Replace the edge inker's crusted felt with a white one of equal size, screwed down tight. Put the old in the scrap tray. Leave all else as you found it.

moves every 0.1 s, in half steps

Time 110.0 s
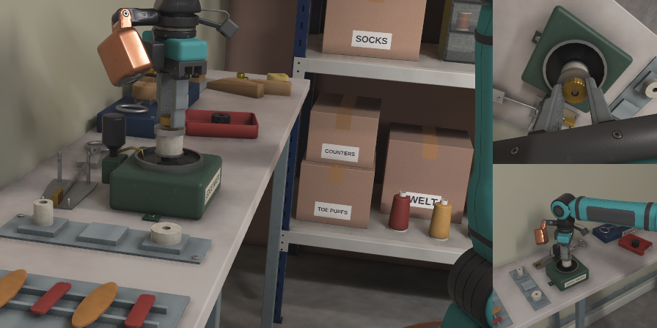C517 R477572524500600500550500413028

R501498499499642501500
R501498499499642501500
R503498500500642500500
R503498500500642500500
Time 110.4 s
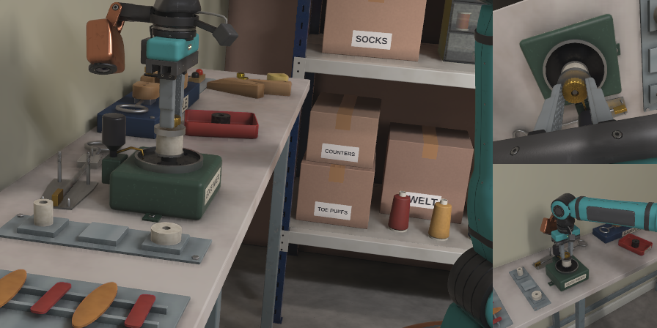C517 R477572524500600500469500405028

R503498500500642500500
R503498500501642501500
R503498500501640501500
R503498500500640500500
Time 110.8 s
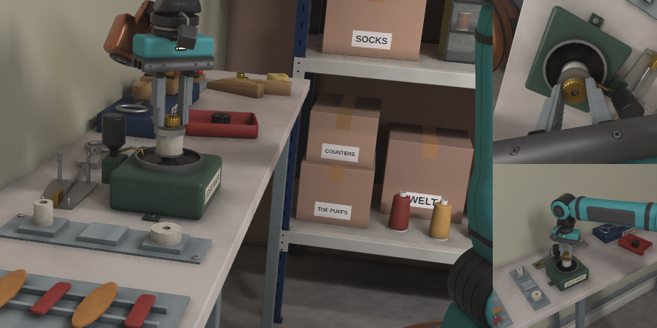C517 R477573524500600500409500459028

R503498500500642500500
R503498500500642500500
R503498500500642500500
R503498500500642500500
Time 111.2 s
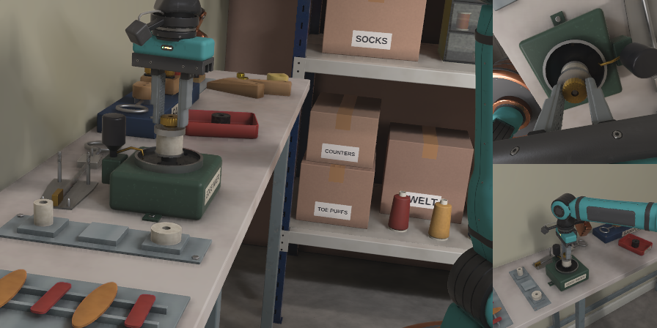C517 R477573524500600500408500540028

R503498500500642500500
R503498500500616500500
R503498500500572500500
hold
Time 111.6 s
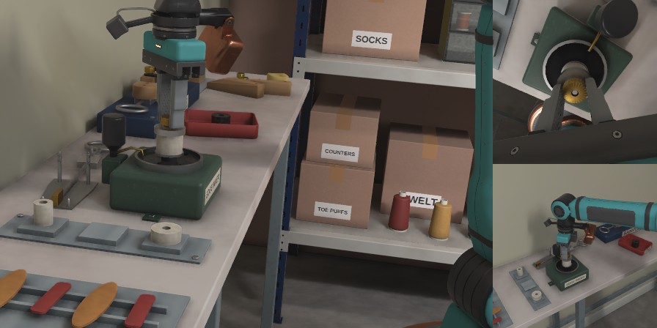C517 R477573524500600500448500585028

hold
hold
hold
R503498500500500500510
hold
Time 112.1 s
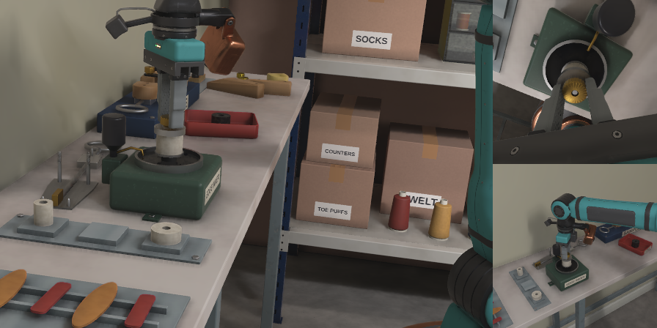C517 R477573524500600500449500586028

hold
hold
R504496502500492500500
R503496500500454500500
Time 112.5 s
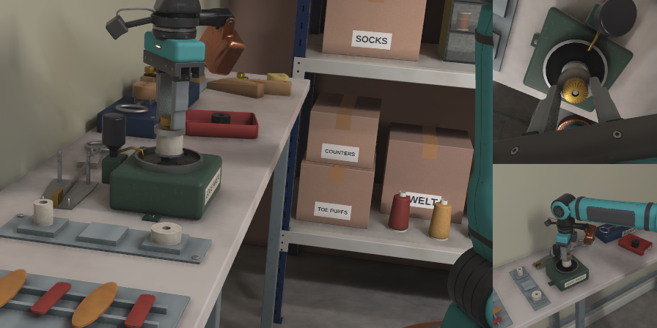C517 R477573524500600500449500586038

R503496500500410500500
R501498501500376500500
R501498501500364500500
R503498500500360500500
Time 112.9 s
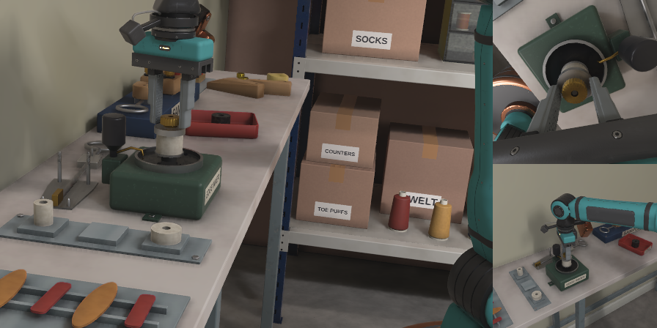C517 R477573524501600500405501531038

R503498500499358501500
R503498500499358501500
R504496502500358503500
R504496502501358501500
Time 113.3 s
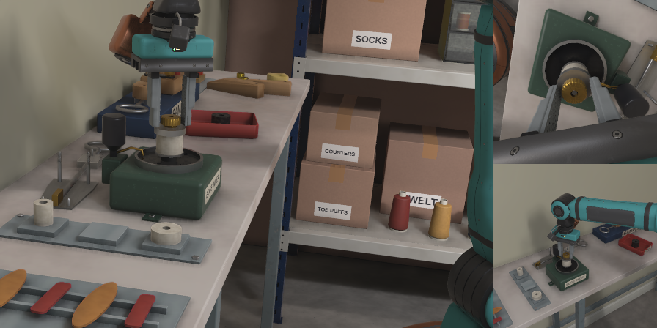C517 R477573524500600500413500450038

R503496500501358501500
R503498500500358500500
R501498501500358500500
R503496503499358501500
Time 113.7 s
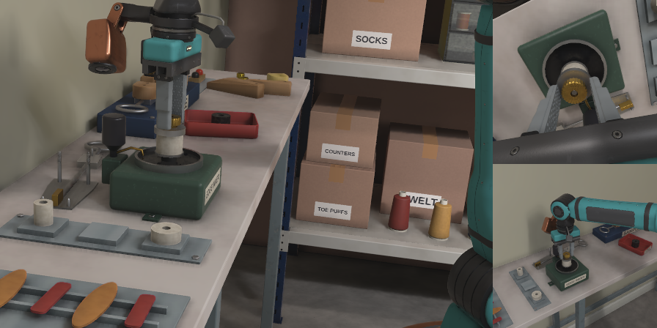C517 R477573524500600501479501402038

R501496501499360501500
R503496500500360500500
R503498500500366500500
R503498500500404500500
